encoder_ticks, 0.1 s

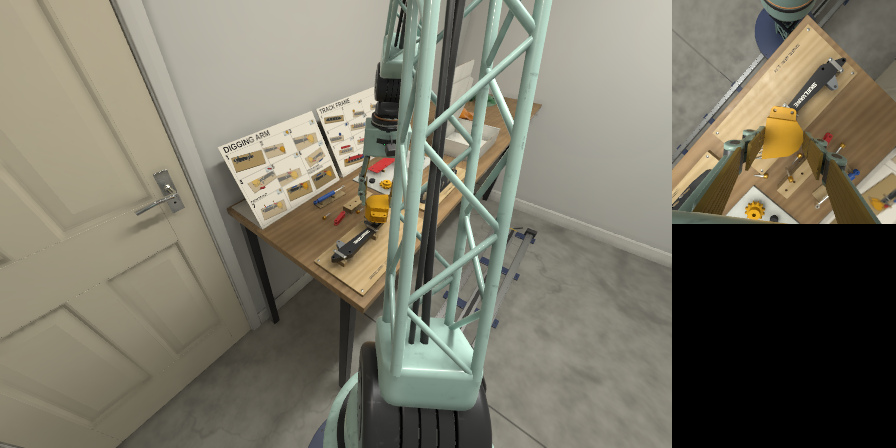R joints 53 22 122 1 36 2, 395 -471 138, 0 1 -100, 82 57 1, 72. Torso joints 72. Base. Head -49 42. Camera 35 147 659, 49 -56 -67, -75 -66 0
2646,2304,3438,2061,2455,2071,72,72,0,0,2048,1490,2526

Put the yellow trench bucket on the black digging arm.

2672,2313,3421,2043,2461,2328,58,72,0,0,2048,1491,2526
